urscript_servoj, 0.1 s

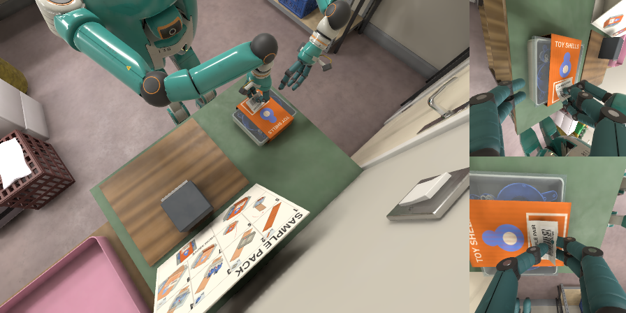R joints 100 14 -58 70 -107 100 67, 494 99 74, -4 0 -100, -99 -10 4, 4, tips 0 -8 145, 12 13 146, -12 14 146. L joints 73 71 -46 89 -64 70 -62, 543 201 104, 2 -64 -77, 1 -77 64, 70, tips 0 44 145, 12 -43 146, -12 -43 147. Torso joints 415. Base. Camera 800 -234 759, -26 18 -95, 65 76 -4
servoj([1.7377, 0.2428, -1.0119, 1.2168, -1.8710, 1.7527, 1.1656]) # right
rq_move(246) # right
set_thumb([0.000, -0.008, 0.145]) # right
set_index([0.012, 0.013, 0.146]) # right
set_middle([-0.012, 0.014, 0.146]) # right
servoj([1.2657, 1.2364, -0.7978, 1.5574, -1.1241, 1.2249, -1.0855]) # left
rq_move(113) # left
set_thumb([0.000, 0.044, 0.145]) # left
set_index([0.012, -0.043, 0.146]) # left
set_middle([-0.012, -0.043, 0.147]) # left
set_torso([0.415])
set_base([0.000, 0.000, 0.0000])

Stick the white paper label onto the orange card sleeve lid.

rq_move(241) # right
set_index([0.012, 0.019, 0.147]) # right
rq_move(112) # left
set_thumb([0.000, 0.044, 0.146]) # left
set_index([0.012, -0.043, 0.147]) # left
set_middle([-0.012, -0.042, 0.146]) # left
